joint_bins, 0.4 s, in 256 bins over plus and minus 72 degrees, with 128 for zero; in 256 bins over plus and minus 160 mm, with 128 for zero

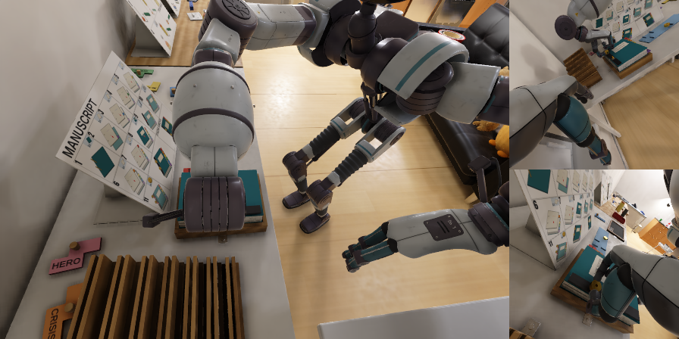R joints 139 -12 -110 59 -70 115 -2, 738 185 83, 2 -1 -100, -37 -93 0, 9, tips 24 36 133, 27 74 134, 9 56 78. L joints 96 116 -57 132 107 -49 -5, 474 480 157, 0 0 -100, -92 39 0, 119, tips 22 14 152, 30 -130 154, 6 -130 154. Torso joints 285. Base. Camera 821 481 614, -37 -52 -77, -86 50 8

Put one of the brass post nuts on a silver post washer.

119 131 140 111 153 127 195 0 128 128 128 128 128 128 128 128 128 127 129 129 128 129 128 128 255 128 128 128 128 128 128 128 128 128 126 128 128 128
